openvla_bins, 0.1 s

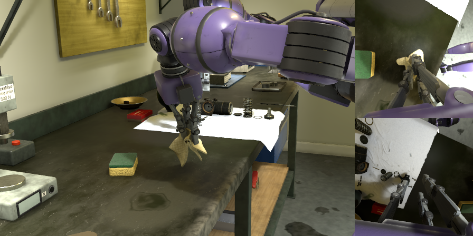R 67 -107 1289, 3 97 25, -24 25 -94, 35. L 24 34 1004, 17 83 52, 94 -29 16, 5. Camera 383, -3 -97 -25

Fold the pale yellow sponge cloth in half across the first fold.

128 128 128 128 128 128 71 128 129 126 134 115 114 15
